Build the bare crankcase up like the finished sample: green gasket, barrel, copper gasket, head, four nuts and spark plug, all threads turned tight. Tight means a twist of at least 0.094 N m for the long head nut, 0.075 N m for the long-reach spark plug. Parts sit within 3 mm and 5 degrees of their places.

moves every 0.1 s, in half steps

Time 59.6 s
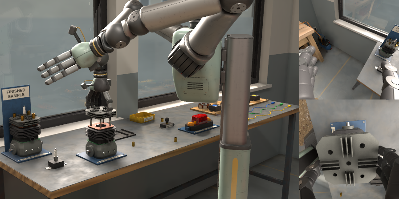C512 R447611692500600499429501571106t500437645i523561647m500561647r477561647e483501747 L429548570416549522525500597126t500576645i523426647m500426647r477426647e560489533

R502506499
R504504499
R504500499
hold
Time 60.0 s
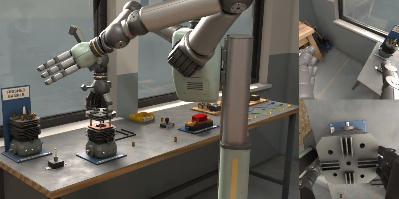C512 R448613692500600500430500571106t500437645i523561647m500561647r477561647e483502747 L429548570416549522525500597126t500576645i523426647m500426647r477426647e560489533

hold
R502506499
R502520499
R503526500
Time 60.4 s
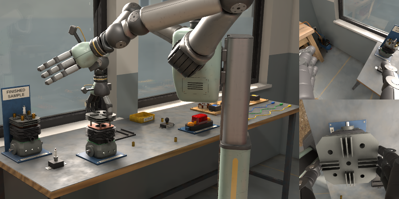C512 R448616692500600500430500571106t500437645i523561647m500561647r477561647e482504747 L430548570416549522525500597126t500576645i523426647m500426647r477426647e560489533

R502526499
R502520499
R503514500
R503508500
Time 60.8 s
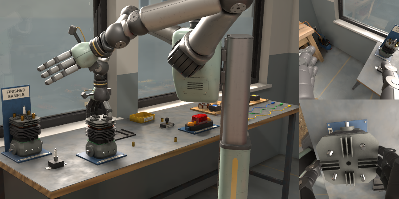C512 R447621692500600500430500571106t500437645i523561647m500561647r477561647e480507746 L429548570416549522525500597126t500576645i523426647m500426647r477426647e560489533

R503508498t500523502i500488501m500490501r500488501
R503504498t500508502i500496501m500497501r500496501
R503504500500500500500t500499500i500501500m500501500r500501500
hold
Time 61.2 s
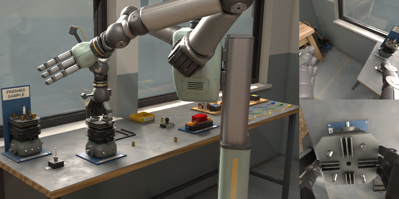C512 R447622692500600499430501571109t500435645i523562647m500562647r477562646e479508747 L430548570416549522525500597126t500576645i523426647m500426647r477426647e560489533

Rt500499500
Ri500501500m500501500r500501500
Rt500498500i500503500m500503500r500503500
Rt500494500i500507500m500507500r500507500
Rt500490499i500509500m500510500r500509500
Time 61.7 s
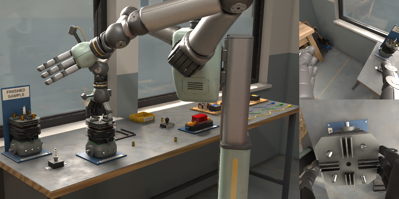C512 R448622692500600500430500571116t500432645i523566647m500566647r477566646e479508746 L430548570416549522525500597126t500576645i523426647m500426647r477426647e560489533

R502498499t500494500i500507500
Rt500496500i500504500m500503500r500504500
hold
hold
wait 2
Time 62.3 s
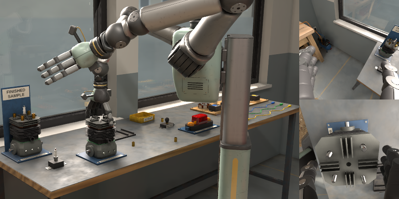C512 R447622692500600500430500571126t500425645i523573646m500572647r477573646e479508746 L430548570416549522525500597126t500576645i523426647m500426647r477426647e560489533

hold
R503480500
R503460500t500502500i500498500m500499499r500497500e513472500
R501448502t500506500i500494500m500495499r500494500
R496446508499504506500t500509500i500491500m500492500r500491500
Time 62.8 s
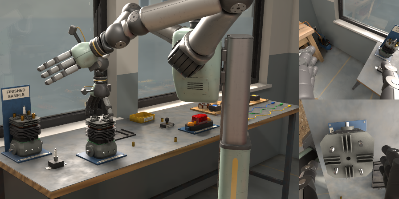C512 R447615692500600500430500571125t500427645i523571647m500570647r477570646e482503747 L430548570416549522525500597126t500576645i523426647m500426647r477426647e560489533

R481450531496518521500t500510500i500490500m500491500r500490500
R467458552493534536500t500510500i500490500m500490500r500489500
R457472565489546544500t500508500i500489500m500489500r500489500
R452488571485554542500t500507500i500489500m500489500r500489500
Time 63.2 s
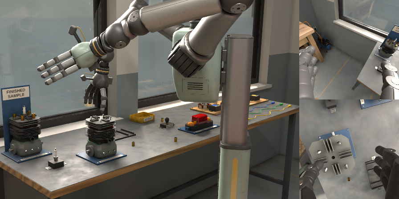C512 R440606702477597498449490585102t500438645i523558647m500558647r477557646e491500759 L430548570416549522525500597126t500576645i523426647m500426647r477426647e560489533

R446502576484562531500t500506499i500488500m500489500r500489500
R440512576482566519500t500506499i500488500m500488500r500489500
R439522574480568513500t500507499i500488500m500488500r500488500e507558543
R440532576478570510500t500508500i500488500m500488500r500488500
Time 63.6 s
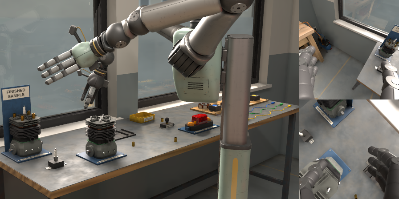C512 R427609719460592501496497600082t500445645i523544647m500545647r477544646e495509771 L430548570416549522525500597126t500576645i523426647m500426647r477426647e560489533

R443546576477570503500t500510500i500488500m500488500r500488500
R445558569478566495500t500510500i500488500m500488500r500488500
R456570553481554492500t500511500i500488500m500488500r500488500
R467574536485542494500t500510500i500488500m500488500r500488500
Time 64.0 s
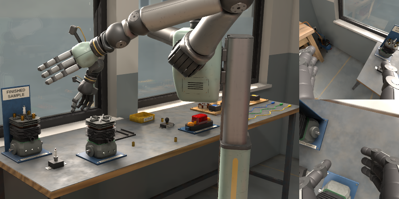C512 R415622734464593505543512589058t500455645i523530647m500531647r477531647e492521773 L430548570416549522525500597126t500576645i523426647m500426647r477426647e560489533

R483562521490524497500t500510500i500493500m500489500r500489500
R496542508496508498500t500511500i500495500m500495500r500495500
R501520502t500512500i500496500m500496500r500496500
Rt500512500
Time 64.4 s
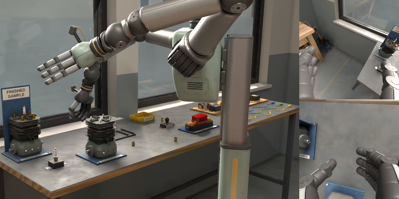C512 R413632738467594505554515583038t500467645i523522647m500522647r477521647e490528773 L430548570416549522525500597126t500576645i523426647m500426647r477426647e560489533

Rt500512500
Rt500506498i500496499m500496499r500496499
Rt500501500i500499500m500499500r500499500
Rt500502500r500501500
